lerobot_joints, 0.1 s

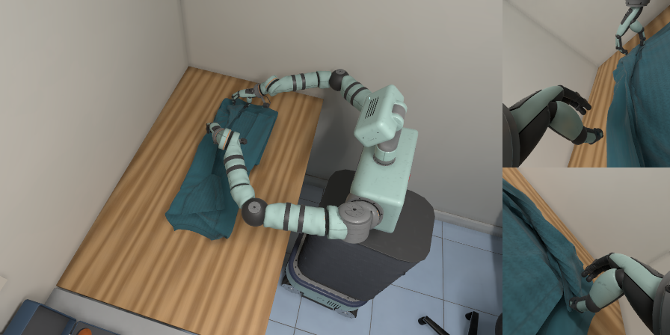R joints 69 61 -59 80 63 -39 44, 709 -269 861, 30 7 -95, 93 22 30, 40, tips 12 12 104, 18 65 105, 4 65 105. L joints 88 38 -62 74 71 -51 32, 702 15 942, 32 -9 -94, -71 64 -30, 38, tips 13 -14 104, 18 -64 106, 3 -65 105. Torso joints 177. Base. Camera 250 791 2061, 18 -52 -83, -91 -40 5
{"right_j1.pos": 69.4, "right_j2.pos": 61.4, "right_j3.pos": -59.0, "right_j4.pos": 79.6, "right_j5.pos": 62.9, "right_j6.pos": -38.8, "right_j7.pos": 44.3, "right_grip.pos": 50, "right_thumb_x.pos": 12.4, "right_thumb_y.pos": 12.2, "right_thumb_z.pos": 104.4, "right_index_x.pos": 17.7, "right_index_y.pos": 64.9, "right_index_z.pos": 105.3, "right_middle_x.pos": 3.8, "right_middle_y.pos": 65.3, "right_middle_z.pos": 105.2, "left_j1.pos": 87.9, "left_j2.pos": 37.8, "left_j3.pos": -61.9, "left_j4.pos": 74.3, "left_j5.pos": 71.1, "left_j6.pos": -50.7, "left_j7.pos": 32.1, "left_grip.pos": 47, "left_thumb_x.pos": 12.9, "left_thumb_y.pos": -14.0, "left_thumb_z.pos": 104.2, "left_index_x.pos": 17.7, "left_index_y.pos": -64.3, "left_index_z.pos": 105.8, "left_middle_x.pos": 3.3, "left_middle_y.pos": -64.7, "left_middle_z.pos": 105.4, "t1.pos": 177.4, "forward.pos": 0.0, "left.pos": 0.0, "turn_left.pos": 0.0}

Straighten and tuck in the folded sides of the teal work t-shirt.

{"right_j1.pos": 69.3, "right_j2.pos": 61.3, "right_j3.pos": -59.0, "right_j4.pos": 79.4, "right_j5.pos": 62.9, "right_j6.pos": -38.5, "right_j7.pos": 44.1, "right_grip.pos": 53, "right_thumb_x.pos": 11.3, "right_thumb_y.pos": 10.2, "right_thumb_z.pos": 104.4, "right_index_x.pos": 17.0, "right_index_y.pos": 65.3, "right_index_z.pos": 105.3, "right_middle_x.pos": 3.7, "right_middle_y.pos": 65.0, "right_middle_z.pos": 105.2, "left_j1.pos": 88.3, "left_j2.pos": 34.5, "left_j3.pos": -62.3, "left_j4.pos": 75.4, "left_j5.pos": 64.4, "left_j6.pos": -57.5, "left_j7.pos": 49.7, "left_grip.pos": 46, "left_thumb_x.pos": 12.9, "left_thumb_y.pos": -15.0, "left_thumb_z.pos": 104.2, "left_index_x.pos": 17.8, "left_index_y.pos": -63.8, "left_index_z.pos": 105.9, "left_middle_x.pos": 3.3, "left_middle_y.pos": -63.7, "left_middle_z.pos": 105.4, "t1.pos": 177.2, "forward.pos": 0.0, "left.pos": 0.0, "turn_left.pos": 0.0}
